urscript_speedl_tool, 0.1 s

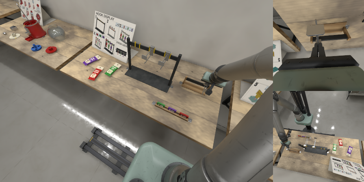R 449 573 453, 26 86 44, -87 1 50, 3. Base. Camera 693, 0 83 56, 100 0 0

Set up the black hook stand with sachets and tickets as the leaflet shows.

speedl(in_tool([-0.128, 0.047, -0.162, 0.19, 0.05, 0.38]), a=5)
rq_move(255)
set_base([0.000, 0.000, 0.00])
